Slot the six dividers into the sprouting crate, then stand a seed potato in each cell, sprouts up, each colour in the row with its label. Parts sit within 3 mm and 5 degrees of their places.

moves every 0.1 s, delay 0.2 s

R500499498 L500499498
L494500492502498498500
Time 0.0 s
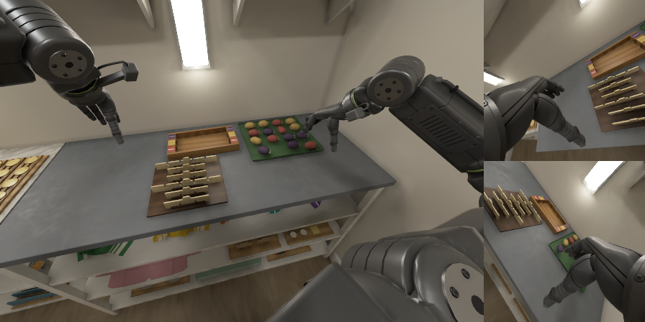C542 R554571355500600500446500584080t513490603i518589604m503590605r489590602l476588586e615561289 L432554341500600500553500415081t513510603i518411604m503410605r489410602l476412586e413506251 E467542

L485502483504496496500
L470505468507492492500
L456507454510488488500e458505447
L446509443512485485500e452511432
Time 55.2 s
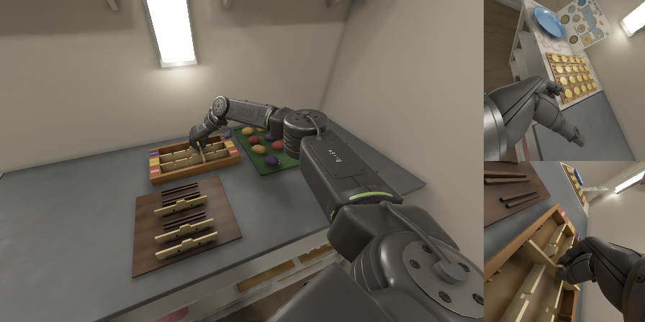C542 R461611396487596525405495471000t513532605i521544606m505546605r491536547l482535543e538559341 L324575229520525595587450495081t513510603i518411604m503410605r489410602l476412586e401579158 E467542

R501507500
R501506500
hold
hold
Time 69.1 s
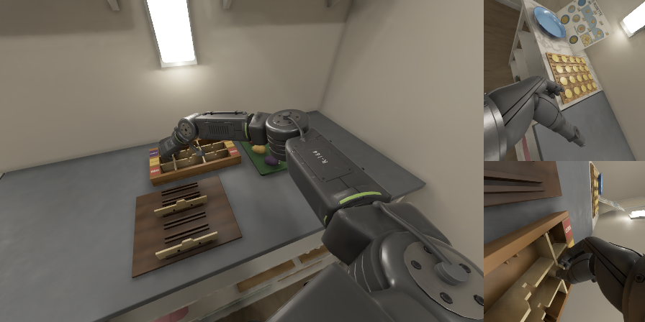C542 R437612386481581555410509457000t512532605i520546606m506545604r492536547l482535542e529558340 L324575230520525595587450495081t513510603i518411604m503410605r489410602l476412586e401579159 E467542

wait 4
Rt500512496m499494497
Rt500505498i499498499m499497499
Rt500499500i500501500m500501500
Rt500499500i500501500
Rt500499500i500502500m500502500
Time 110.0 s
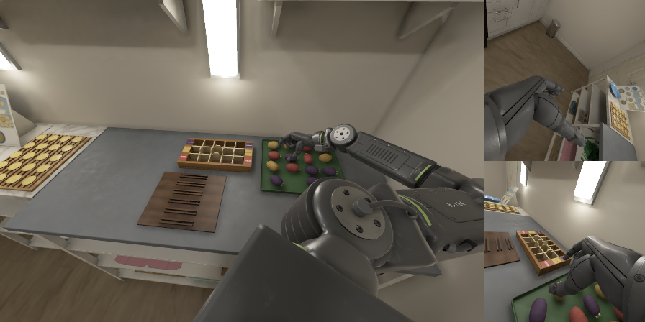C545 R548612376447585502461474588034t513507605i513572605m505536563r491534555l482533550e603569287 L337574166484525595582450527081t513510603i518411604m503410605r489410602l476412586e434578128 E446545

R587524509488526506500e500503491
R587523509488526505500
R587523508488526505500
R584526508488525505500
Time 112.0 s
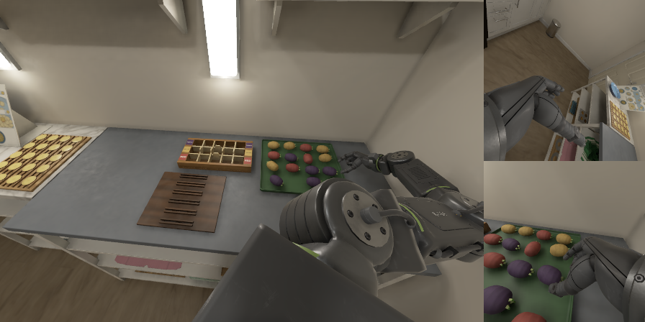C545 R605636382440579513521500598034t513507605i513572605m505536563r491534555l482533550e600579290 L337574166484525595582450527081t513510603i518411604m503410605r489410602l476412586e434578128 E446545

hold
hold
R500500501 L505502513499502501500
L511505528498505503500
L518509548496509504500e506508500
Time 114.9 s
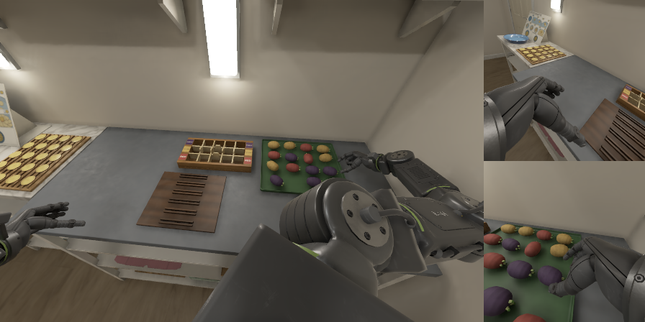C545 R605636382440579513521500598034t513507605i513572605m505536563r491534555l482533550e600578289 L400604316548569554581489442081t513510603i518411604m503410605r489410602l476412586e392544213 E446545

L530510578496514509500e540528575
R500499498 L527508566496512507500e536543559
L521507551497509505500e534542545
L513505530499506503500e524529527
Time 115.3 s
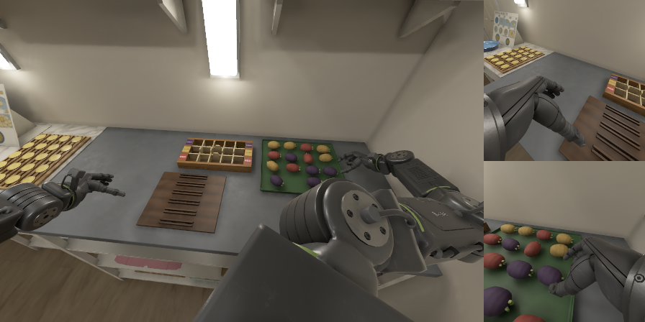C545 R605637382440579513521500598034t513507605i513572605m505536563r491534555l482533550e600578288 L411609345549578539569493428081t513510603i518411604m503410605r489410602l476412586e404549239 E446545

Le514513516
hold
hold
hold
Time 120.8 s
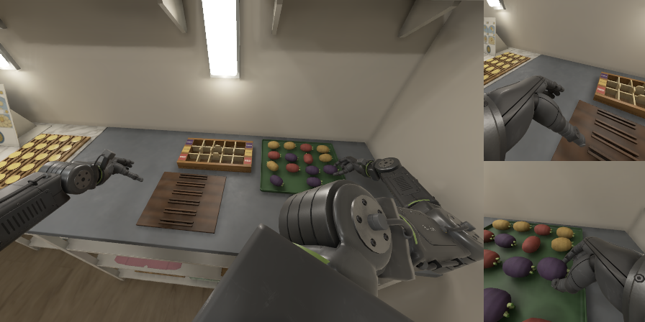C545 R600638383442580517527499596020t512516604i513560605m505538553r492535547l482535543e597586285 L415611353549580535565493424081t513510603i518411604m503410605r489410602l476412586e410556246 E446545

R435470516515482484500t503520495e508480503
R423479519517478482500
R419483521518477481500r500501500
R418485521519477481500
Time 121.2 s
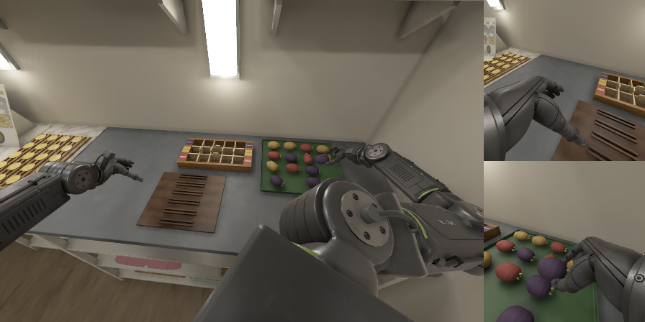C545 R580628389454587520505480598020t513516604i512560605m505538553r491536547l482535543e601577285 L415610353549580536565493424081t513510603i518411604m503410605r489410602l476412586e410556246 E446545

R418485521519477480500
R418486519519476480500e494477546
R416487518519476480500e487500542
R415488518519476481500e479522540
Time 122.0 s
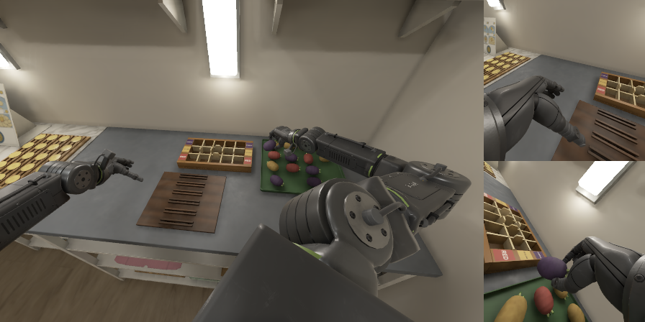C545 R525621405481589541441456568020t513516604i512560605m505538553r491536547l482535543e593577311 L415610353549580535565494424081t513510603i518411604m503410605r489410602l476412586e410556246 E446545

R451495512512486487500t500519495
R461496509510488489500
R465496510510490490500e478470537
R460496511511489489500e470449546
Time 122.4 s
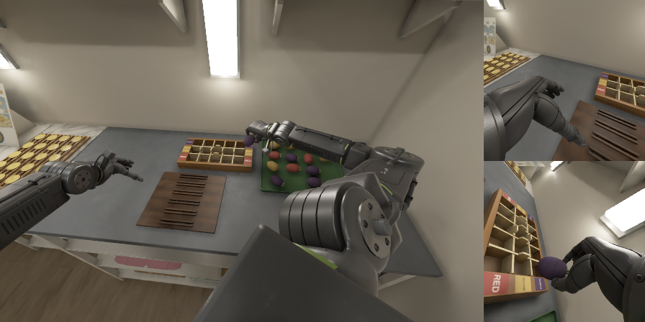C545 R510620410486586550426458552020t512516604i512560605m505538553r491536547l482535543e585577324 L415610352549580535565494424081t513510603i518411604m503410605r489410602l476412586e411556245 E446545

R452498511511486488500
R443499511512483486500
R434499513514481484500e432458546 Le502502501
R426499516516479482500
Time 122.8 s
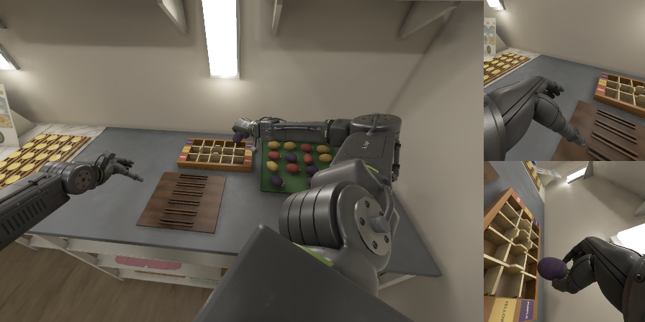C545 R495619415490580559414464535020t512516604i512560605m505538553r491536547l482535543e573559340 L415611352549580536565494424081t513510603i518411604m503410605r489410602l476412586e410556246 E446545

R420499517518477481500
R418501517518477480500
R420504517518478481500
R427508516517480482500
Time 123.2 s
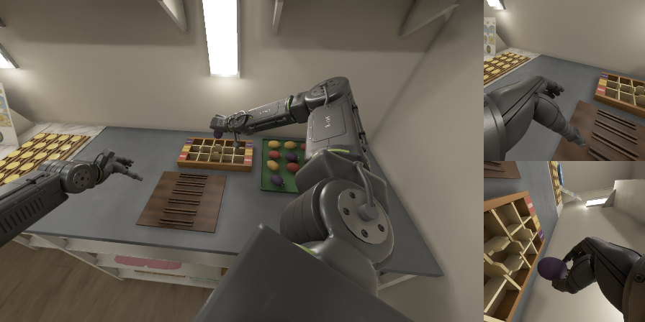C545 R466619423490568572401484501020t512516604i512560605m505538553r491536547l482535543e547551352 L415610352549580536565493424081t513510603i518411604m503410605r489410602l476412586e411554245 E446545

R447517511513485487500
R470524506508491493500
R490520502
hold
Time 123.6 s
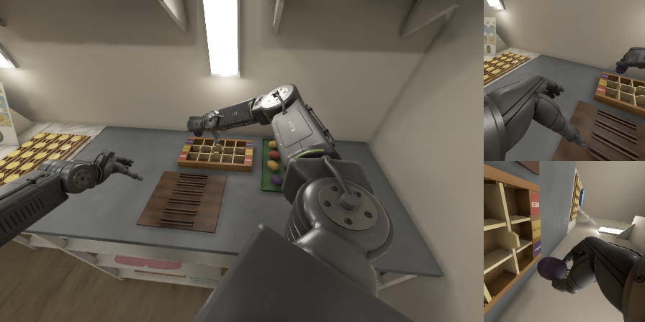C545 R449624427486560579401499484020t512516604i512560605m505538553r491536547l482535543e527561353 L415610352549579536565493424081t513510603i518411604m503410605r489410602l476412586e411554245 E446545

hold
hold
hold
hold
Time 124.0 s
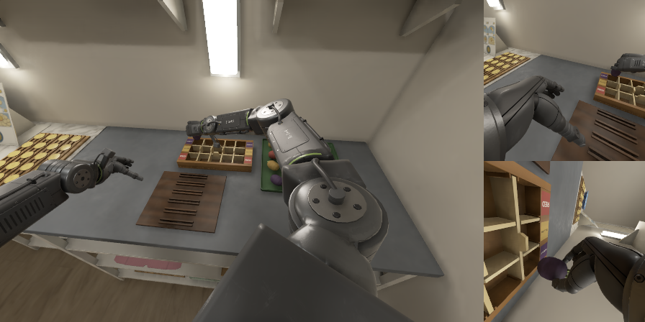C545 R449627428486559579401499483020t512516604i512560605m505538553r491536547l482535543e526565353 L415609352549580535565494424081t513510603i518411604m503410605r489410602l476412586e411554245 E446545

R501498498
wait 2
Rt502519495
hold
R500497496
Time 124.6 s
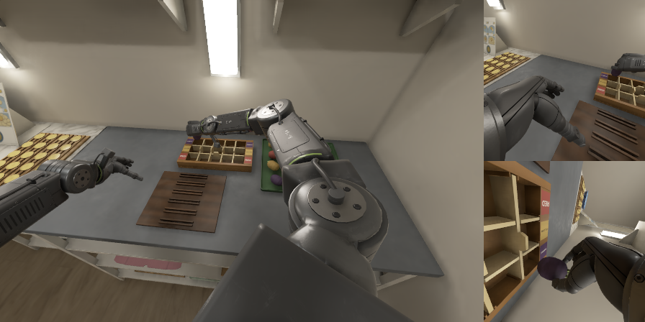C545 R449627428486559579401499483020t512516604i512560605m505538553r491536547l482535543e527566353 L415609352549580535565493424081t513510603i518411604m503410605r489410602l476412586e411554245 E446545

hold
hold
hold
R501497497500500499500
hold
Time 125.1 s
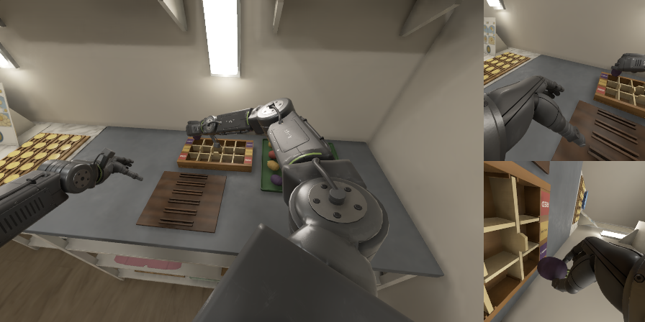C545 R449627427486559579401499483020t512516604i512560605m505538553r491536547l482535543e527565353 L415610352549580535565493424081t513510603i518411604m503410605r489410602l476412586e411554245 E446545

hold
R500507497499500500500
R499516497
R500525497499500500500
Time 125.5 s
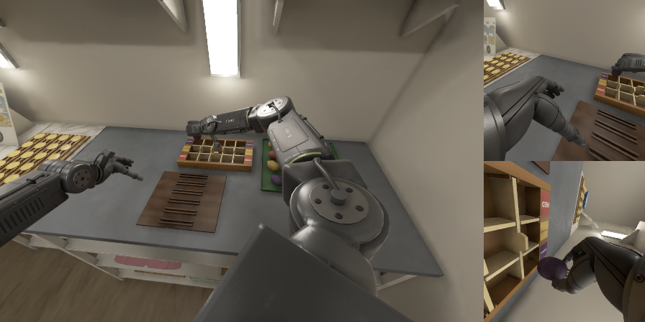C545 R449627427486559579401500483020t512516604i512560605m505538553r491536547l482535543e526565353 L415609352549580535565493424081t513510603i518411604m503410605r489410602l476412586e411554245 E446545

R500527497
R501523497
R502517497
hold
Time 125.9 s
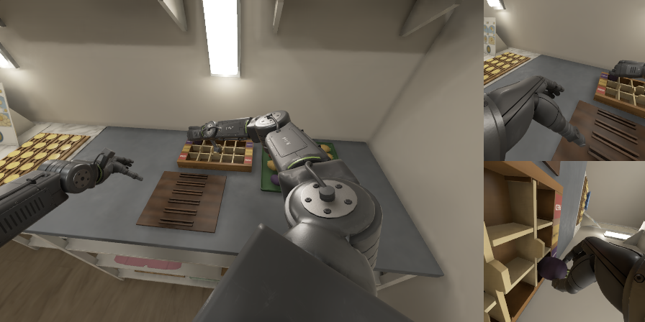C545 R449636427486560578401500483020t512516604i512560605m505538553r491536547l482535543e525575350 L415610352549580535565493424081t513510603i518411604m503410605r489410602l476412586e411554245 E446545

R501503498
hold
hold
hold
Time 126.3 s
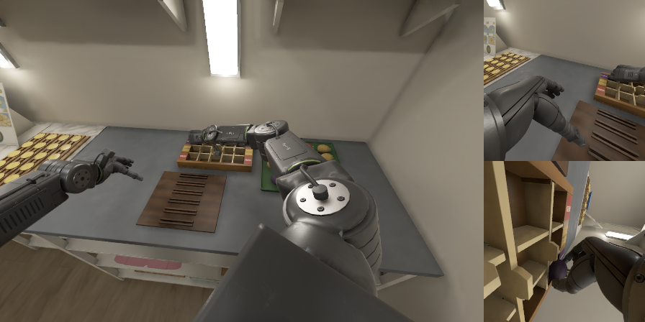C545 R449639427486560579401500483020t512516604i512560605m505538553r491536547l482535543e524578349 L415609352549580535565494424081t513510603i518411604m503410605r489410602l476412586e411554245 E446545

hold
Rt501510499i501490498
Rt501500500i500499500
Rt500499500i500501500
Rt500499500i500502500
Rt500499500i500502500
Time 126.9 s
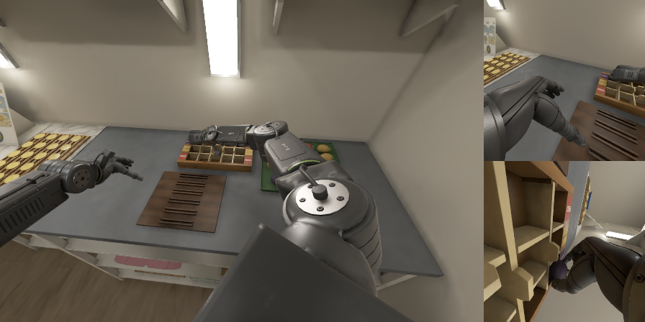C545 R449639427486560579401500483022t512514605i512561605m505538553r491536547l482535543e524578349 L415610352549580535565493424081t513510603i518411604m503410605r489410602l476412586e411554245 E446545

Rt500498500i500502500
Rt500493500i500508500m500499504r500498502l500500502
Ri501508500m500499506r500498503l500499503
Rm500499506r500498506l501498503
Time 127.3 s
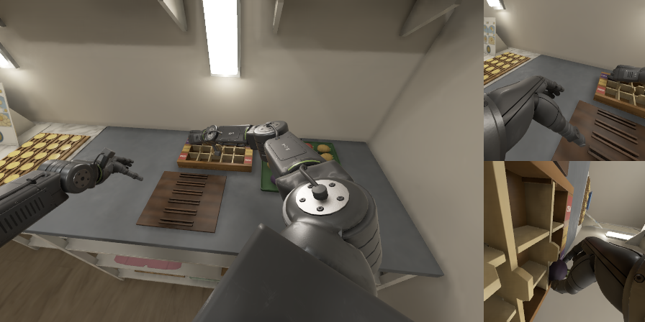C545 R449639427486560579401500483025t512513604i512564605m505538553r491536547l482535543e524578349 L415610352549580535565493424081t513510603i518411604m503410605r489410602l476412586e411554245 E446545

Rt501498500m500500505l501499504
Ri500501500m500500504l500500503
Rr500500502l500500503
R500490497r500500502
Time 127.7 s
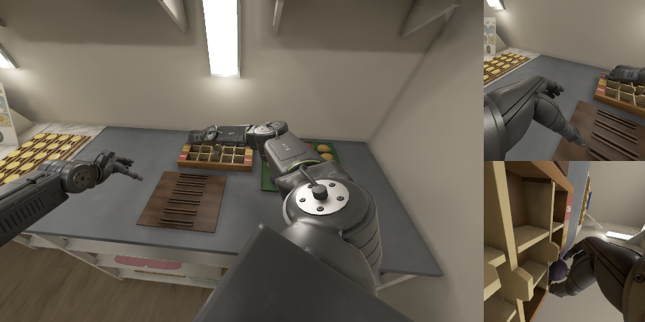C545 R449639427486560579401500483034t513507605i513571605m505536561r492534553l482533548e524578349 L415610352549580535565493424081t513510603i518411604m503410605r489410602l476412586e411554245 E446545

R500478497
R507467496499502501500r500500501
R522464495497506502500
R537466493494511503500
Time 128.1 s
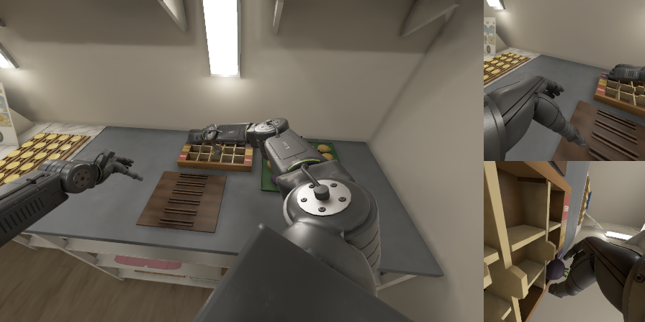C545 R449635427486560579401500483035t513506604i512571605m505536562r492534555l482533550e526572351 L415610352549580535565493424081t513510603i518411604m503410605r489410602l476412586e411554245 E446545

R557475491491516504500
R572483490489520505500e548460498 Le501503502
R582489489488523506500e560476491
R584492488487524506500e568492484
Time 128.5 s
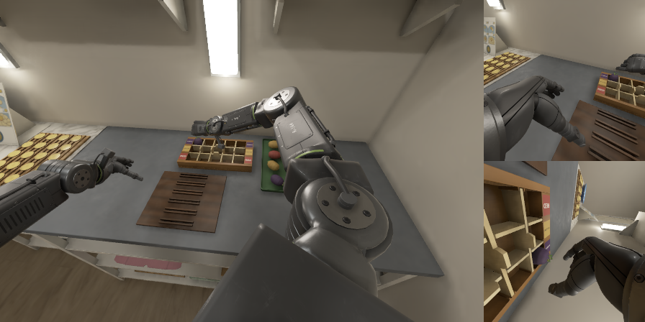C545 R465624425495566575400494499035t513507605i512571605m505536562r492534555l482533550e538552353 L415609352549579535565493424081t513510603i518411604m503410605r489410602l476412586e411554245 E446545

R583493487487525506500e572507477
R581494486487524506500e573521470
R580495486487524506500e569529464
R581495486487523507500e561526461
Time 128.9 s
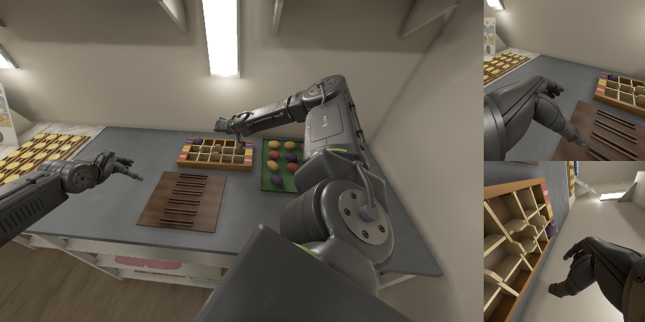C545 R490622421508575566404488525035t513507605i512571605m505536562r492534555l482533550e562553346 L415610352549580535565493424081t513510603i518411604m503410605r489410602l476412586e410554245 E446545

R583496487488523507500e551517461
R585495489488524506500
R586496490488524506500
R585497490488524506500
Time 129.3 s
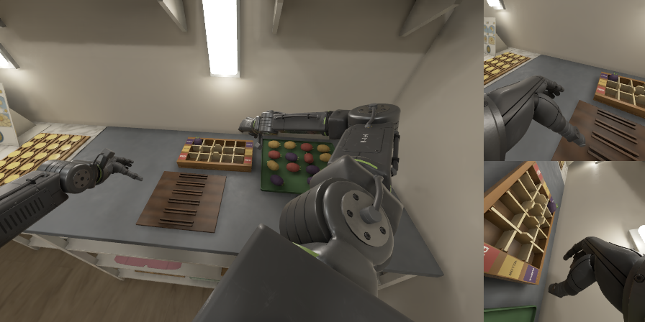C545 R521622416518586548418486555035t513507605i512571605m505536562r492534555l482533550e581561332 L415610352549579535565493424081t513510603i518411604m503410605r489410602l476412586e410555246 E446545

R586499490488524506500e527502467
R585499490489525506500
R585501490488525506500
R585502490488524506500
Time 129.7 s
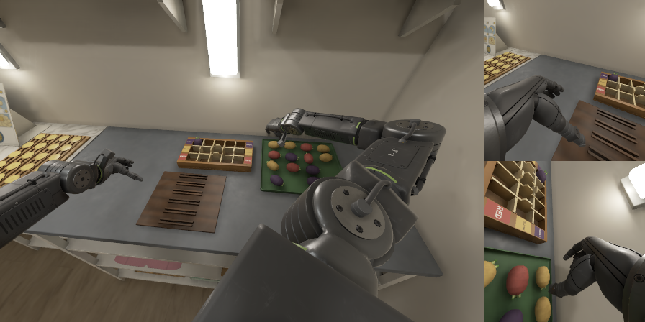C545 R549623412522593530437490577035t513507605i512571605m505536562r492534555l482533550e591561320 L415610352549580535565493424081t513510603i518411604m503410605r489410602l476412586e410555246 E446545

R585503489488524506500e511498482
R585504489489524506500e508502487
R582508489489523506500e504505493
R576514490490521505500e500507498
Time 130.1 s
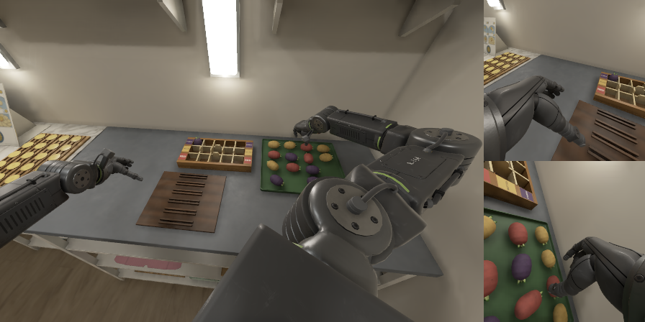C545 R574624409521597512459497591035t513507605i512571605m505536562r492534555l482533550e596561313 L415610353549580536565494424081t513510603i518411604m503410605r489410602l476412586e410555246 E446545

R557521492492516504500
R535526495496510502500
R516521497498505500500
R506512498
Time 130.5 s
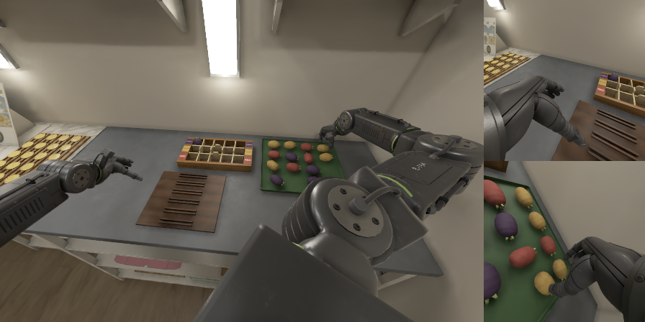C545 R598631405514599496481506598035t513507605i512571605m505536562r492534555l482533550e595563313 L415609353549580536565494424081t513510603i518411604m503410605r489410602l476412586e410555246 E446545

hold
hold
R500499498
hold
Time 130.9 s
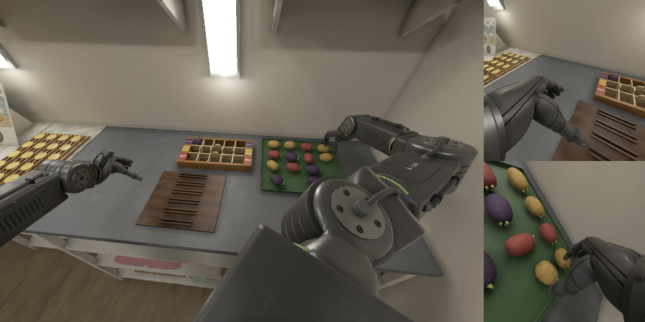C545 R600634405515599495483507598035t513507605i512571605m505536562r492534555l482533550e595564314 L415609352549580536565494424081t513510603i518411604m503410605r489410602l476412586e410555246 E446545

hold
hold
hold
R499499499
R499500499
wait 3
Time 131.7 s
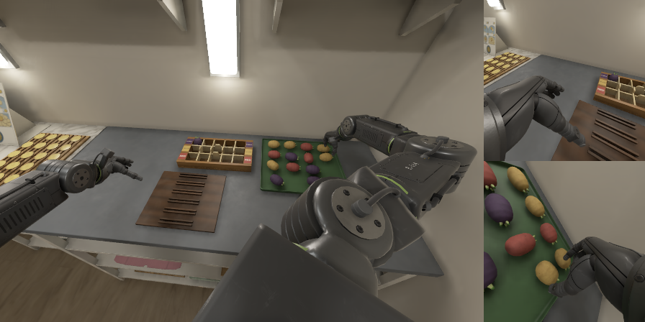C545 R599634405515599495483507598035t513507605i512571605m505536562r492534555l482533550e595564314 L415609352549580535565494424081t513510603i518411604m503410605r489410602l476412586e410555246 E446545

R501511498500501500500
R501523498500503500500
R501530498
R502528498
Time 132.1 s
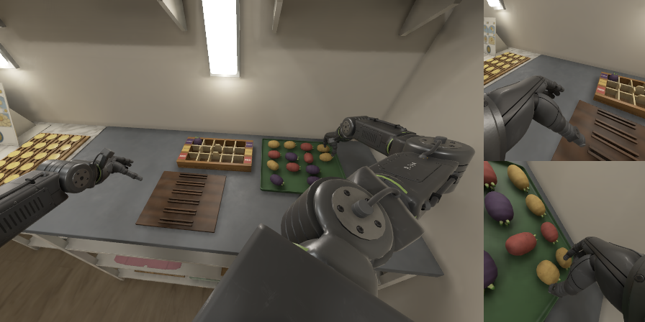C545 R600639405515599495485508599035t513507605i512571605m505536562r492534555l482533550e594565315 L415609353549580536565494424081t513510603i518411604m503410605r489410602l476412586e410555246 E446545

R501519498
hold
hold
R500499498
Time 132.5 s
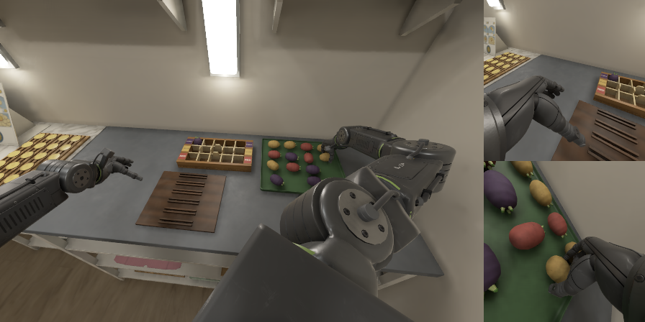C545 R600645405515599495486508599035t513507605i512571605m505536562r492534555l482533550e592568317 L415609352549580535565493424081t513510603i518411604m503410605r489410602l476412586e410554245 E446545

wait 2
Rt500505500i500496500
hold
Ri500495500
Rt500504500i500495500
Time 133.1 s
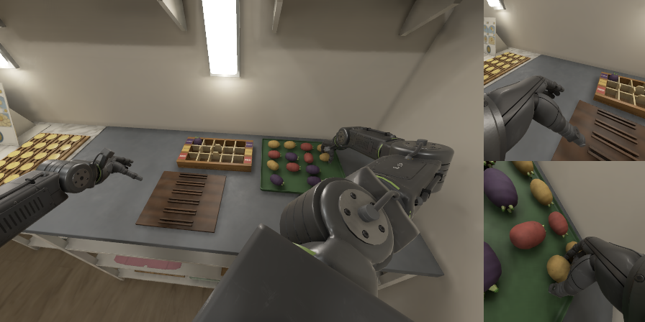C545 R600646405515599495486507599030t513510605i512569605m505536562r492534555l482533550e592568317 L415609352549580535565493424081t513510603i518411604m503410605r489410602l476412586e410555246 E446545

Rt500504500i500495500
Rt500504500i500494500
Rt500499500i500499500
Rt500507499i501492499
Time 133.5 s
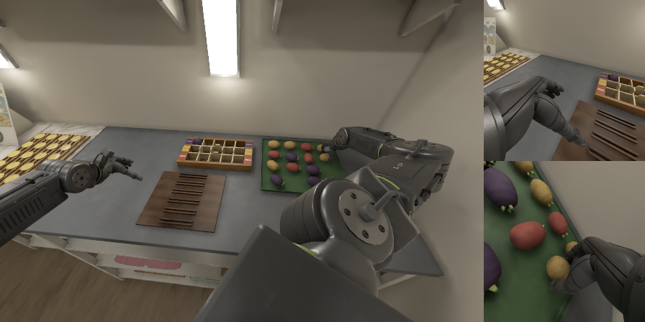C545 R600646405515599495486507599025t513513605i512564606m505536562r492534555l482533550e592569317 L415609352549580535565494424081t513510603i518411604m503410605r489410602l476412586e410555246 E446545

Rt501515498i502485497m500500497r500500498l500500498
Rt501521496i502481495l501500498
R500494498r500500497
R500485498t501522495i502480495m500500497l501501498
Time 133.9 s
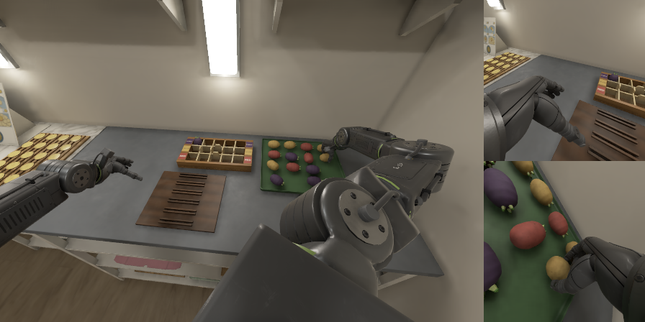C545 R600646405515599495486507599022t513514605i512562605m505536559r492534553l482533548e592568317 L415609352549580535565494424081t513510603i518411604m503410605r489410602l476412586e410555246 E446545

R493473496r500500498
R480462491500498500500m500500497r500500498l500500498
R461462483500496500500e514478480
R442472474500494500500t502521495m500500497r500500498l500500498e512482482
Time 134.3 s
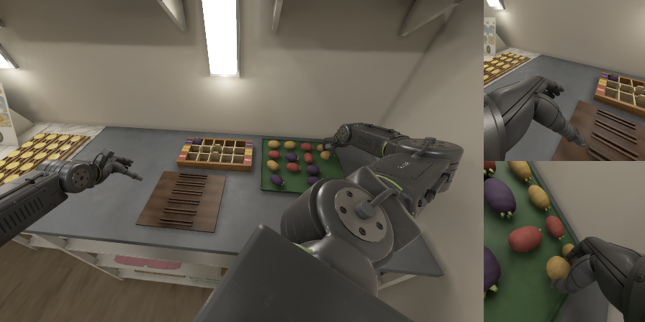C545 R596637403515599495485507599022t513515605i512562605m505536556r492534551l482533546e594564314 L415609352549580535565493424081t513510603i518411604m503410605r489410602l476412586e410555245 E446545

R428482469500492501500e509489484
R421489467500491501500r500501498l500501498e505492491
R419494466500491501500e502499496
R418496466500491501500t501520495m500501499r500501498e499503502
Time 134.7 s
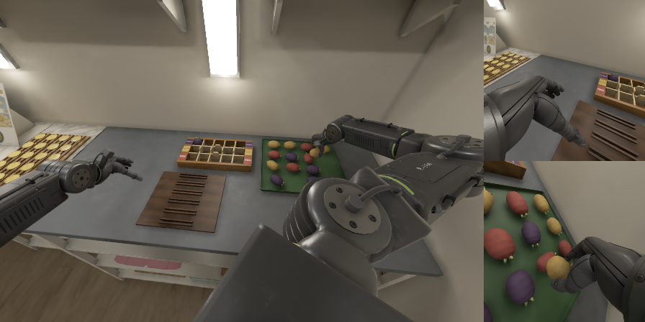C545 R576631396516599496477507597022t513515604i512562605m505536554r492534549l482534544e598559308 L415610353549579535565493424081t513510603i518411604m503410605r489410602l476412586e410555246 E446545

R418498465500492501500e494506511
R418500465500492501500e490508518
R418503465499491501500e485506527
R418505466499491501500e479506535
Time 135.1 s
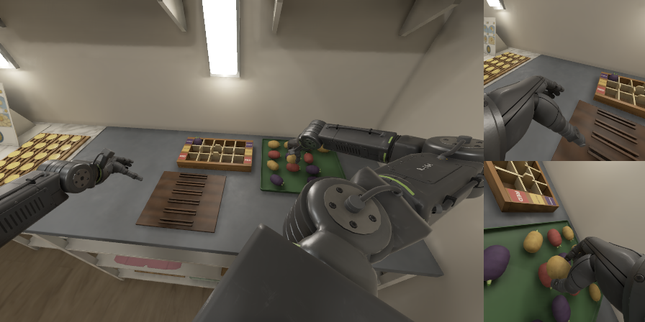C545 R549631385516599498468507594022t513515604i512562605m505537553r492535547l482534543e597561310 L415609353549580535565493424081t513510603i518411604m503410605r489410602l476412586e410555246 E446545

R419507466499491501500e471501544
R419508466500491500500e461490554
R426515469500492500500e452482559
R437526472500493501500e444484557
